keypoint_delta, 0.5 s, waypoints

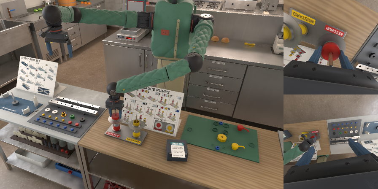R -439 459 1095, 0 100 0, -97 0 24, 110. L -171 905 1116, -1 100 0, -97 -1 23, 54. Base. Camera 1044, 0 55 84, 100 0 0

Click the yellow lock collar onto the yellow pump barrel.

R500500500500500500500500500 L500503501486501503513501497 B500500500
